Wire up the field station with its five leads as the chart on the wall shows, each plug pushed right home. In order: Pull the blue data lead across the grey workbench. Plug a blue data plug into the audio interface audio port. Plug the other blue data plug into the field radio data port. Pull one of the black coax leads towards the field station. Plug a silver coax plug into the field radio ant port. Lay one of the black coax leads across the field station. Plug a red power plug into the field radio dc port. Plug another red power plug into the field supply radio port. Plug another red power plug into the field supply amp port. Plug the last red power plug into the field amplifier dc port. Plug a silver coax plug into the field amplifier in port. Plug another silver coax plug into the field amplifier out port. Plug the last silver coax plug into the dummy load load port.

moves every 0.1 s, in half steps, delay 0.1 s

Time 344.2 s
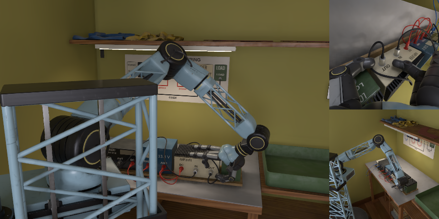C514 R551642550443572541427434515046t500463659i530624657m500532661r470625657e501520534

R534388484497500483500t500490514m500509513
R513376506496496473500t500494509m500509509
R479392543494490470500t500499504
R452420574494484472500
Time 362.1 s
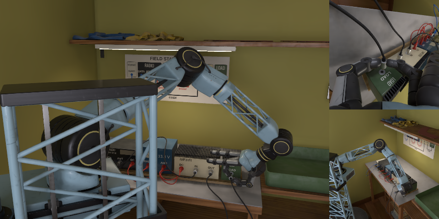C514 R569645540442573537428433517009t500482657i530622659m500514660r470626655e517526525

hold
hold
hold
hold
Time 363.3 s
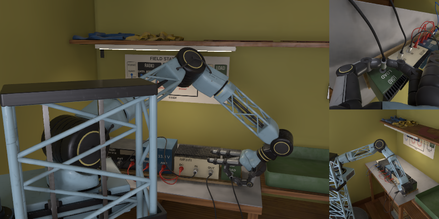C514 R570645542443572539428433517009t500482657i530622659m500514660r470626655e518526525

R500502507
R498502506
R498500506
R498500506
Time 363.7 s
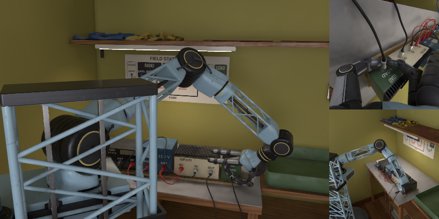C514 R570645543443572540428433517009t500482657i530622659m500514660r470626655e518526525

R498502506
R499502504
R499500504
R501500506
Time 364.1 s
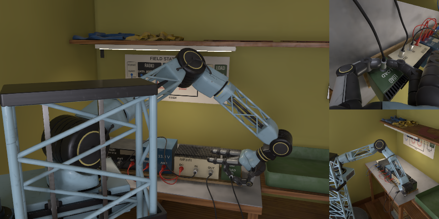C514 R570646544443572540428433517009t500482657i530622659m500514660r470626655e518527525

R500500507
R500500500
hold
hold
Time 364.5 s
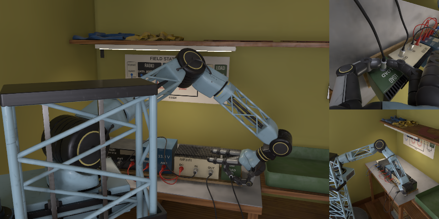C514 R570646545443572540428433517009t500482657i530622659m500514660r470626655e518527525

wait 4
R501498506
R503498517500502500500
R505498525
R505498522503502499500
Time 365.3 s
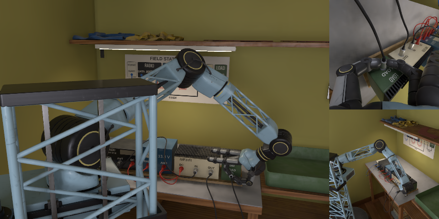C514 R571646546443572541428433518009t500482657i530622659m500514660r470626655e518527525

R502498518503502499500
R505498515
hold
hold
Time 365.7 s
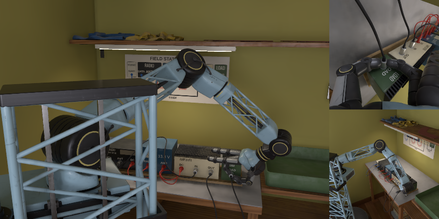C514 R571646547444571542428433518009t500482657i530622659m500515660r470626655e518527525

hold
R503498514
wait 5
R499498502t500514492i500503498m500477486
R499496502t500502499i500501500m500495498
Rt500499500m500500501
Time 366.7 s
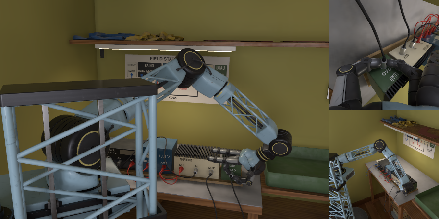C514 R571646547444571542428433517009t500482657i530623659m500514660r470626655e518527525

Ri500499501m500501500
Rt500500499
Rt500500499m500501499
Rt500497499m500504499
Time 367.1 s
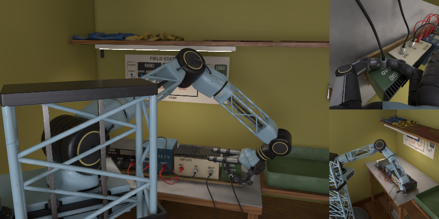C514 R571645547444571542428433517013t500479658i530623659m500516661r470626655e517527525

Rt500492500i500501499m500510499r500499501
Rt500488501m500511500
Rt500492500i500502498m500507500
Rt500497500r500499501
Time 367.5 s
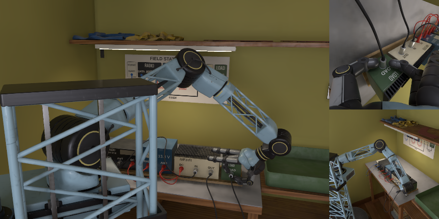C514 R571645547444571542428433517027t500473657i530622659m500524660r470626656e517527525

hold
R503498499t500500501i500503497
R510488492t500497501m500502500
R518474483t500497501
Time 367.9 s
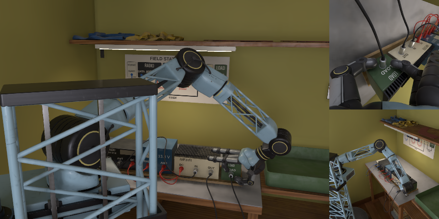C514 R571645547444572542428433517032t500471657i530622659m500526660r470625657e518526525

R529450466499500497500t500499501i500504496
R536428452497498493500
R527414437495498490500
R512410427493498486500
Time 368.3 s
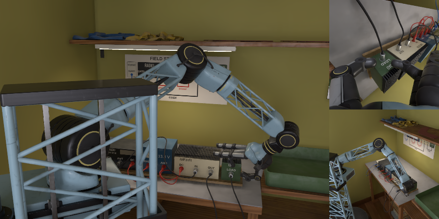C514 R577635540446573541426435518036t500469658i530622659m500528660r470625657e518521522

R495410423490496479500
R487414422489496476500
R482416421488496475500
R482416419486496477500
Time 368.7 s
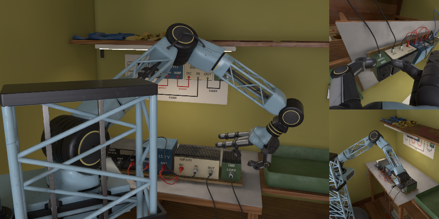C514 R577616524457583536417448520036t500469658i530622659m500528660r470625657e508503519

R481416423486496477500
R482422426488496478500
R484434437488498482500
R488446449490498486500
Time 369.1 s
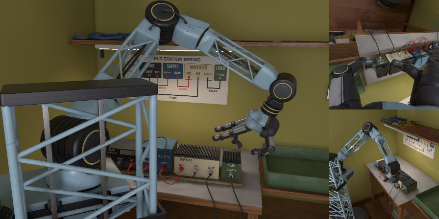C514 R573599507472592528409465522036t500469658i530622659m500528660r470625657e492485514

R493464467492498490500
R497478479494498494500
R499490490497500498500
hold
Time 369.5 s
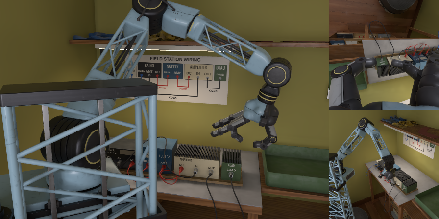C514 R572590498479595524406474522036t500469658i530622659m500528660r470625657e484478511

hold
hold
hold
hold
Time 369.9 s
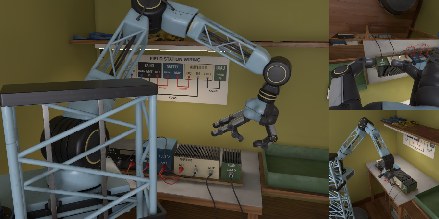C514 R572590498479595523406474523036t500469658i530622659m500528660r470625657e484478512

hold
hold
hold
hold
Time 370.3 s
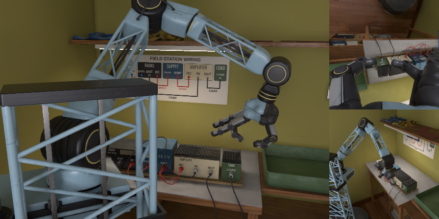C514 R572590498479595523406474523036t500469658i530622659m500528660r470625657e484478512

hold
hold
